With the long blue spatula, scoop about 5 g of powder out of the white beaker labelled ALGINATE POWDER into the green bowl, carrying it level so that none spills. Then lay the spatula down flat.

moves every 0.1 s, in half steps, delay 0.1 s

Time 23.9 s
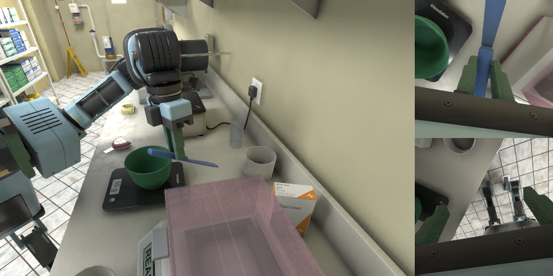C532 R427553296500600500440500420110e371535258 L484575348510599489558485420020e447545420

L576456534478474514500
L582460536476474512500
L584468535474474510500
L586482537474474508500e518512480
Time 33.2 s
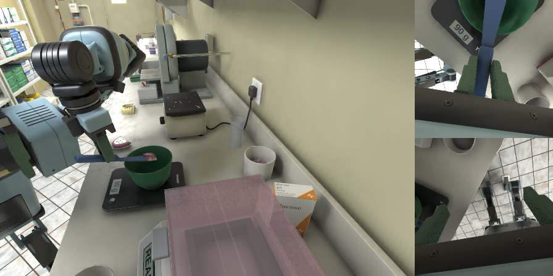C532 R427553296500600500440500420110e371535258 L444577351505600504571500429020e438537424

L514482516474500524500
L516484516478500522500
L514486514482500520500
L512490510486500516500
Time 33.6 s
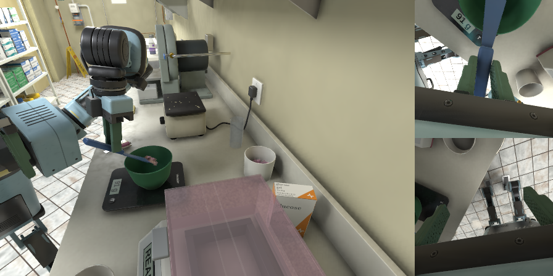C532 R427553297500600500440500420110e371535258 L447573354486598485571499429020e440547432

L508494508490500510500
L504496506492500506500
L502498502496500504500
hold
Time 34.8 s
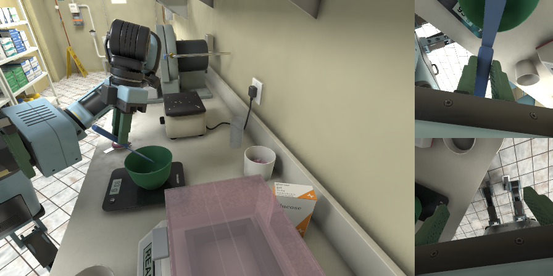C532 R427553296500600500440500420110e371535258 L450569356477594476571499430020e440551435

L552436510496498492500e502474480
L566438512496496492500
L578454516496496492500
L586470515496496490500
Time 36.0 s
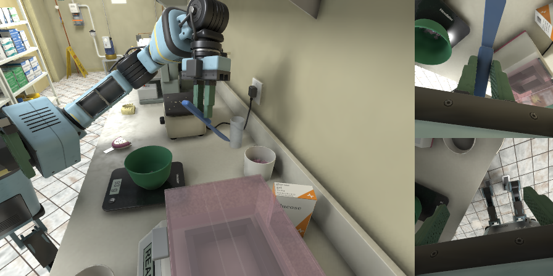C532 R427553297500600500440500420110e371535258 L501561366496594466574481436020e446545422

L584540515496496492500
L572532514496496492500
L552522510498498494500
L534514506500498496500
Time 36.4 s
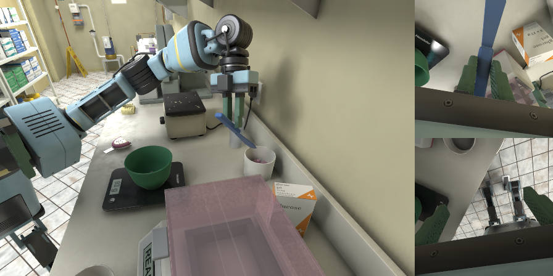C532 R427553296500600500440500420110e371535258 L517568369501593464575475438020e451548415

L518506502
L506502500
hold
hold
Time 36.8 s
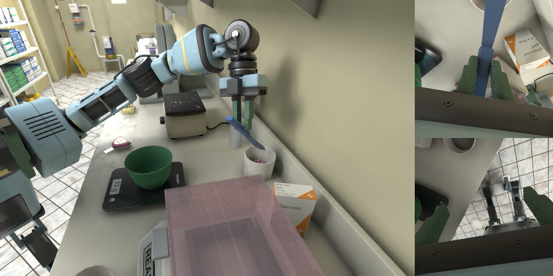C532 R427553296500600500440500420110e371535258 L524571371504593464575473439020e453548412

L502508502498500502500
L504518502
L506530504496500504500
L506540506494502506500
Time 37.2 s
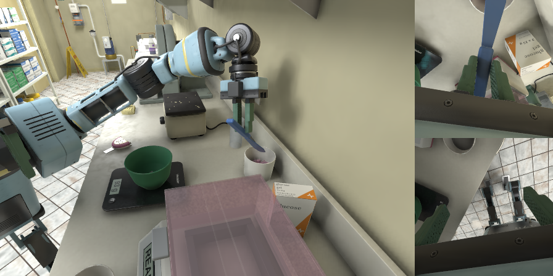C532 R427553296500600500440500420110e371535258 L524573371503593463575473439020e453549412

L508544508494502508500
L510542508494500508500
L510536506492502508500
L510532508492502506500
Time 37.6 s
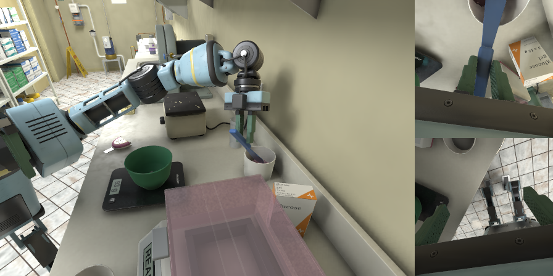C532 R427553296500600500440500420110e371535258 L526583372497591458576475440020e455554413

L510526508494502506500
L508522508496504504500
L506518506504508502500
L504516506512510498500
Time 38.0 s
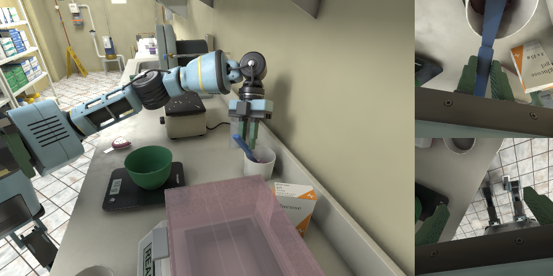C532 R427553296500600500440500420110e371535258 L528588374492589455575476439020e458557410

L502514504518512494500
L500512506520514494500
L500512506520514494500
L502510504520512494500
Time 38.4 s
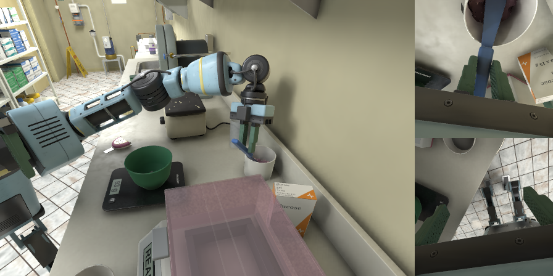C532 R426553297500600500440500420110e371535258 L528591376492594468568482429020e459556406

L500506496522508492500e498494496
L498504488526504492500
L496502484526500490500
L494500482526498488500
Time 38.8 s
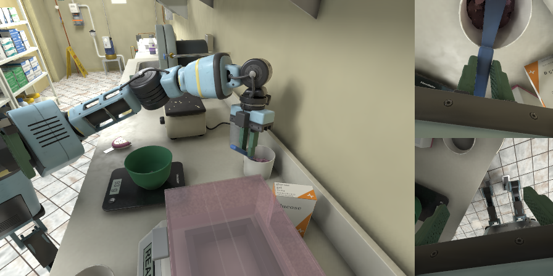C532 R427553297500600500440500420110e371535258 L528592374496599486563492423020e458555405

L492500484524498486500
L492500484522498486500
L490500488520500484500
L490500490518500480500
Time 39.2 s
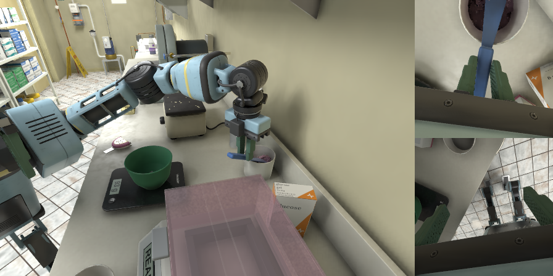C532 R427553297500600500440500420110e371535258 L527592371507600504564499423020e456550405

L492498494514500482500
L494494496512500486500
L494490496510500488500
L494486494508500490500
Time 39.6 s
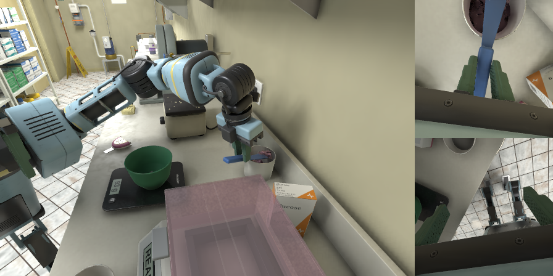C532 R427553297500600500440500420110e371535258 L525592369520597514563499422020e454547408

L492486494508498490500
L490488492510500490500
L488490490510500488500e496494504
L488490490510500488500
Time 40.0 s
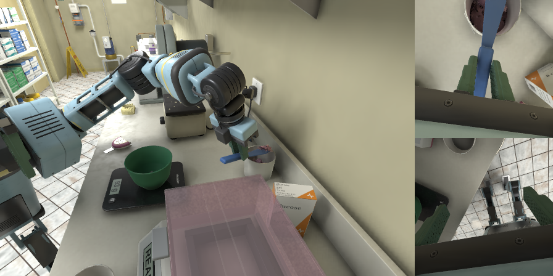C532 R427553297500600500440500420110e371535258 L523589368527594521563499422020e452544409

L488490490510500488500
L488488492512500486500
L490490492512500486500
L492490494510500488500
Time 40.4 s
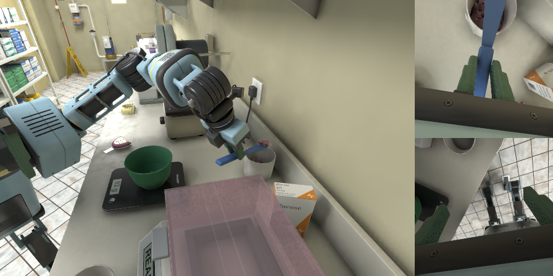C532 R427553296500600500440500420110e371535258 L520586366537589528563499422020e450542409

L494494496508500492500
L496496496506500494500
hold
hold
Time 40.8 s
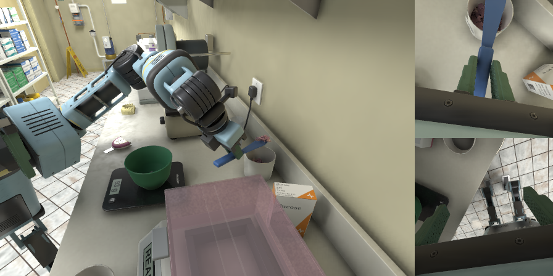C532 R427553296500600500440500420110e371535258 L519585365542584533563499422020e449540408

hold
hold
hold
hold
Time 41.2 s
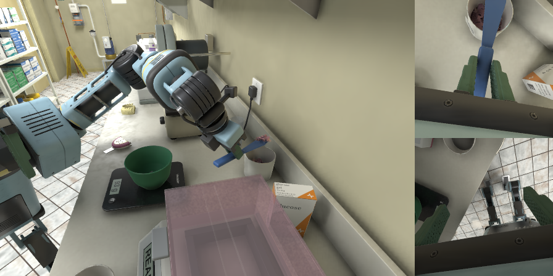C532 R427553297500600500440500420110e371535258 L519585365542585533563499422020e449540408

L492500500
L484500498
L472498496
L460498492
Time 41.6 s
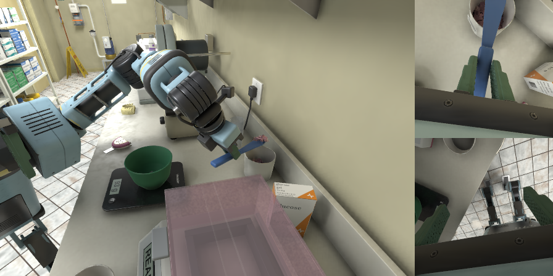C532 R427553296500600500440500420110e371535258 L517585364542585533563499422020e449540409

L446500490
L434500488
L426498488
L422498488
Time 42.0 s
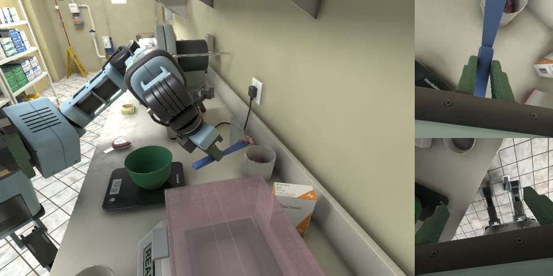C532 R427553296500600500440500420110e371535258 L504585362543584533563499422020e446538413

L422500486e488492510
L422500486e490492506
L420500486502498500500e488488502
L420500486
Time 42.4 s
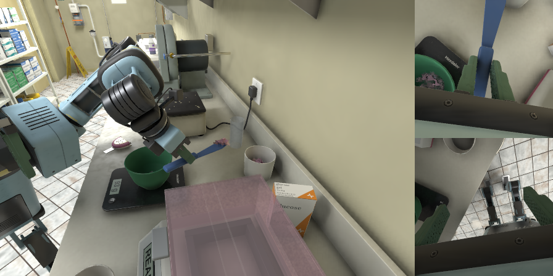C532 R427553297500600500440500420110e371535258 L487585359542584533563498422020e443536416

L420500486500500502500
L420498486
L420498486
L420500484
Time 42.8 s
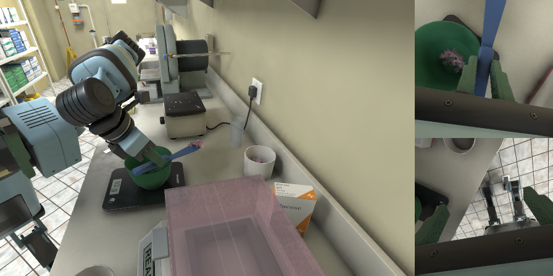C532 R427553297500600500440500420110e371535258 L469585356542584533563499422020e440532415

L420500484
L422500486
L428498488498500504500
L436494488496500506500
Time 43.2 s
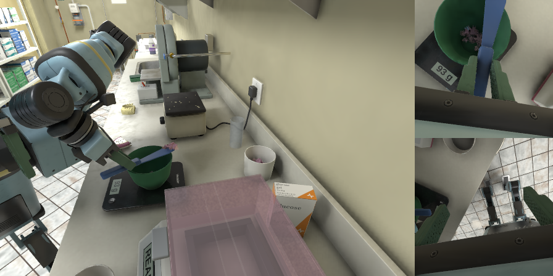C532 R427553296500600500440500420110e371535258 L452585353542585533563499422020e435526412

L448492490492500512500
L460490492488500516500
L476486494484500520500
L488484498480500524500
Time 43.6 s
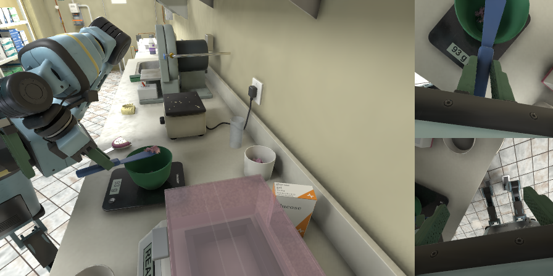C532 R426553296500600500440500420110e371535258 L441582351534590527563499422020e432524412

L498482502478500528500
L506482506476500530500e524552548
L510482508476500530500
L512482508476500530500
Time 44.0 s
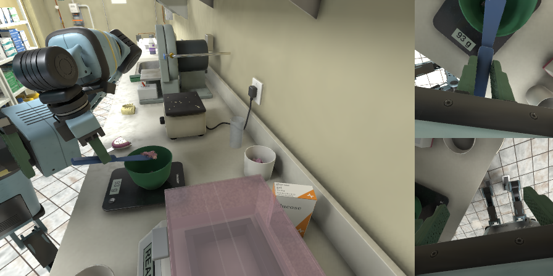C532 R426553297500600500440500420110e371535258 L441579352513599510563499423020e435532422

L512480510476500528500
L514480512478500528500
L516482514478500528500
L518484514480500526500
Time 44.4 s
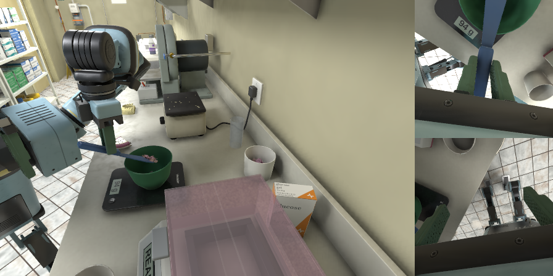C532 R426553297500600500440500420110e371535258 L444574354491599492564500423020e439543430

L516486512482500520500
L512490510486500516500
L508494508490500512500
L506496504494500508500
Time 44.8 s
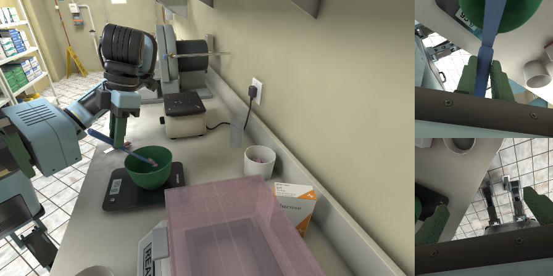C532 R427553297500600500440500420110e371535258 L447572357477595480564500423020e440551435

L502498502
hold
hold
hold
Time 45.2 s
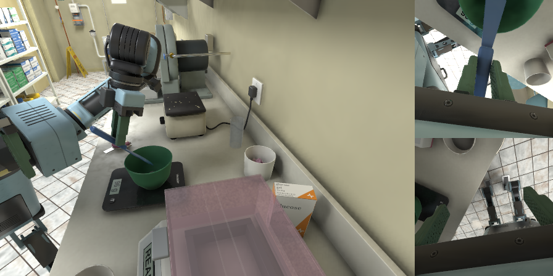C532 R427553296500600500440500420110e371535258 L448571357474594478564500423020e440552435

hold
hold
L502492500504502496500
L502482498508504492500
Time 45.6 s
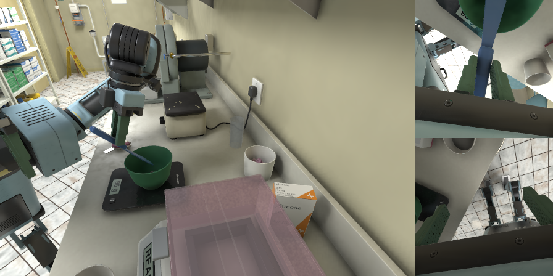C532 R427553296500600500440500420110e371535258 L448571357474594478564500423020e440552435

L502470496512504484500
L502458494516506478500
L502446488520510474500
L500444478522512472500
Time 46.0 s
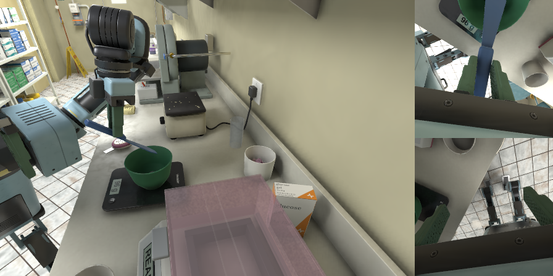C532 R427553297500600500440500420110e371535258 L448565356484598488561500421020e439544431

L500460464520512472500e470424446
L498486454518514472500
L498524448516516472500
L498560446514516474500
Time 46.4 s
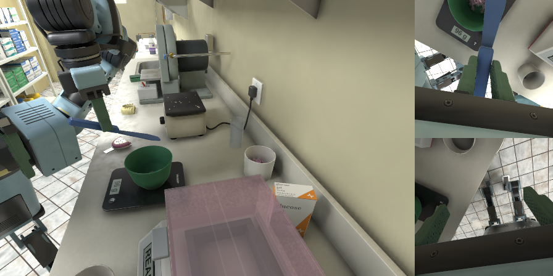C532 R426553296500600500440500420110e371535258 L448557348508600505551500414020e433528419

L500584452512514476500e514492458
L500594458512516478500e522500460
L500598464510516478500
L500600466508516480500e524502452
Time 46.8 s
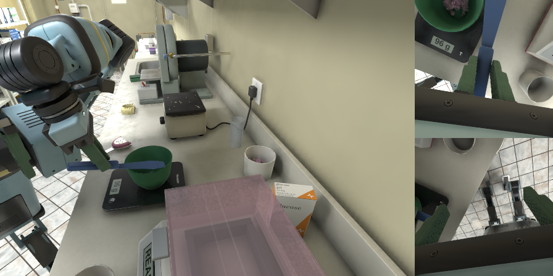C532 R427553296500600500440500420110e371535258 L448576338527595513541501409020e435525409

L500600468508516482500e540518446
L500598470506514482500e554536442
L502590474504514482500e560550442
L502582478504512484500e552550442
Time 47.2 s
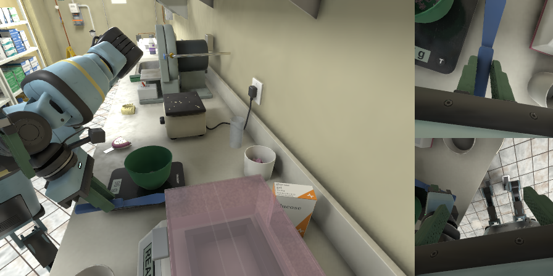C532 R427553296500600500440500420110e371535258 L448598331542589514530501405020e443528397

L500568482502510488500e540544450
L500554488502508492500e530538462
L500540494502504494500e520526474
L500528496
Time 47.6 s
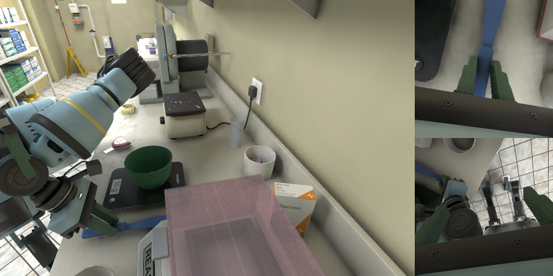C532 R427553296500600500440500420110e371535258 L448612327551585513523501403020e453538386

L500516498
L500508500500502500500e510514500
Le510514502
hold
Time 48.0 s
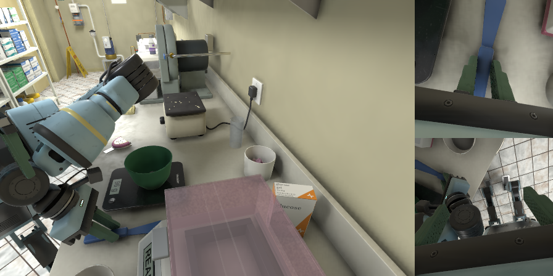C532 R426553297500600500440500420110e371535258 L448615327551585512522501402020e455541383

L500500500
hold
L500500500500500500523
hold
L500500500
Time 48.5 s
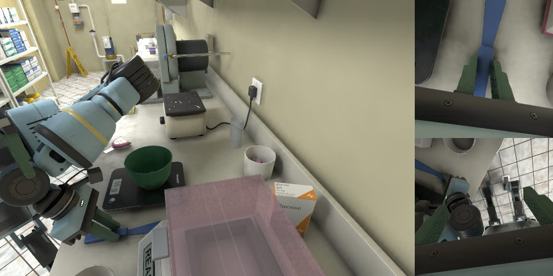C532 R427553297500600500440500420110e371535258 L448615327551585512522501402023e455542383

hold
hold
L500494500
L500486500
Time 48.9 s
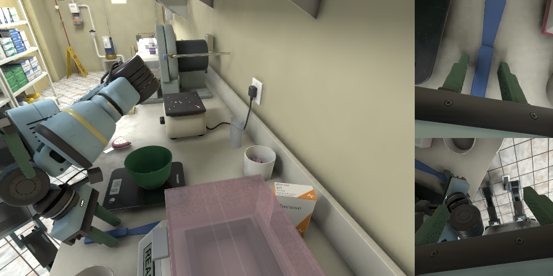C532 R427553296500600500440500420110e371535258 L448615327551585512522501402043e455542383

L498472500
L498460500
L496448500
L492438498
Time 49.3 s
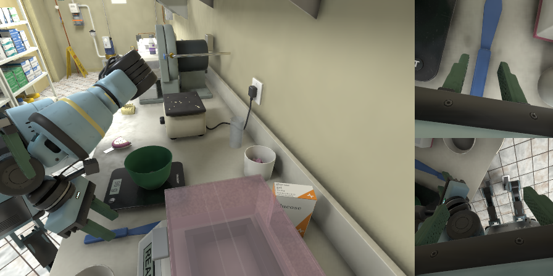C532 R427553296500600500440500420110e371535258 L447608327552585512522501402043e453539385

L490436498e484480512
L490440498
L494456500
L496472500
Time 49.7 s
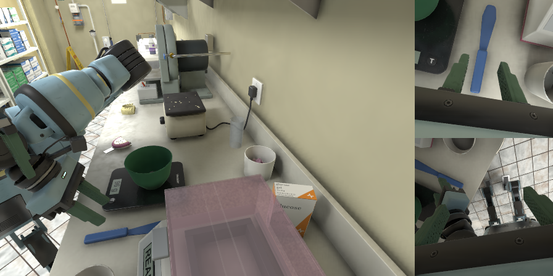C532 R427553296500600500440500420110e371535258 L446595326551585512522501402043e450534388

L498488500
hold
hold
L500500500
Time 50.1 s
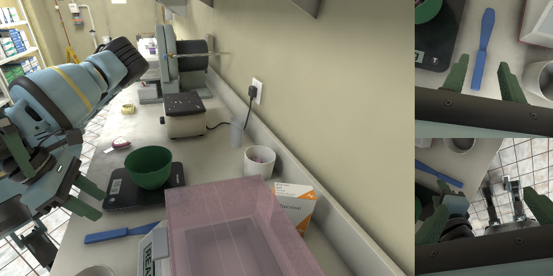C532 R427553296500600500440500420110e371535258 L445592326552585512522501402043e448533389

hold
hold
hold
hold
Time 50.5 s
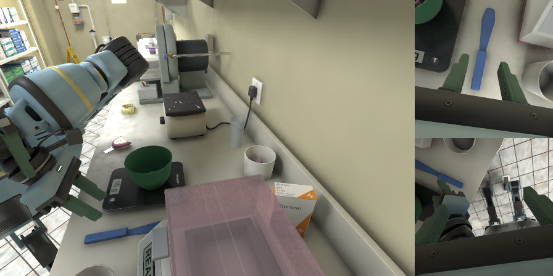C532 R427553296500600500440500420110e371535258 L445592327552585512522501403043e448533389

hold
hold
hold
hold
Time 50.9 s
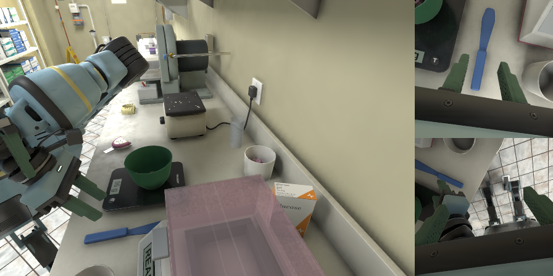C532 R427553296500600500440500420110e371535258 L445592327552585512522501403043e448533389

done
